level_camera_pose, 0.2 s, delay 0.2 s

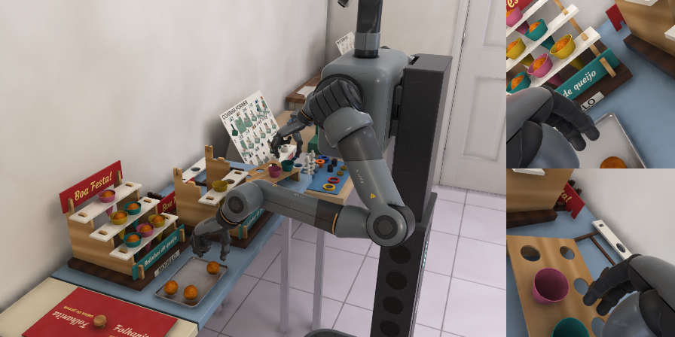R 122 720 1695, 0 100 0, -100 0 7, 55, tips 17 11 123, 27 82 125, 6 83 125, -13 40 66. L -116 768 1125, 0 100 1, 91 0 -41, 46, tips 16 -15 124, 26 -78 125, 6 -78 125, -13 -40 67. Base. Camera 837, 0 42 91, 100 1 0
R530680674500600500400500507055t500500500i500500500m500500500r500500500 L471692531500600501591500459046t500500500i500500500m500500500r500500500 B500500500

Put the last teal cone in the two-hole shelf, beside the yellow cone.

R531681674500600500400500498056r500500499 L471692531500600501591500459047i500499500m500499500
